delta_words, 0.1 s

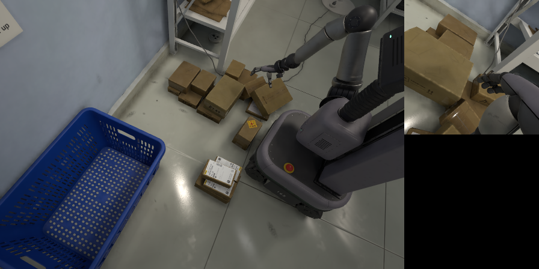R 406 857 775, -10 97 -22, -71 8 70, 81, tips 13 -25 94, 18 103 96, 3 103 97, -11 103 94. Base. Camera 1104, 9 89 45, 100 -10 0

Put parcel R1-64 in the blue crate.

R left 10 down 26 near 14 tipnear 9 cw 8 tipleft 4t500502501i500498501m500499501r500501500
